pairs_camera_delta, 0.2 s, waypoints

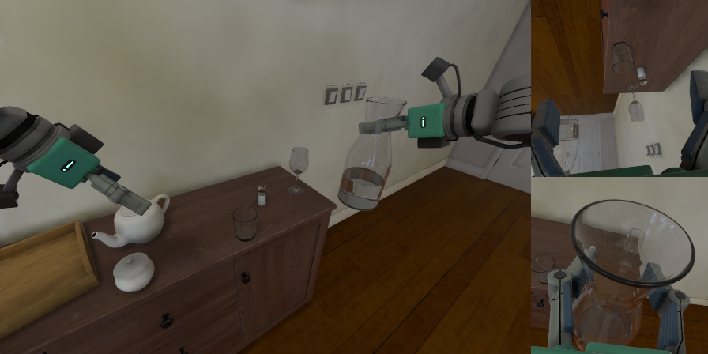R 238 -111 438, -47 -12 87, 87 -25 43, 54. L -245 30 364, 34 52 78, -77 -33 55, 116. Base. Head 0 30. Camera 407, 1 -86 -51

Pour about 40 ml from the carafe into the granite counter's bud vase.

R: position x=+4 y=-2 z=-1 rotation rx=+0.4 ry=+0.3 rz=+0.4 grip=-10 | L: position x=+3 y=+0 z=-2 rotation rx=+0.0 ry=-0.3 rz=+0.6 | base forward=+5 left=-23 turn_left=-11.7 | head pan=+0.1 tilt=+0.4
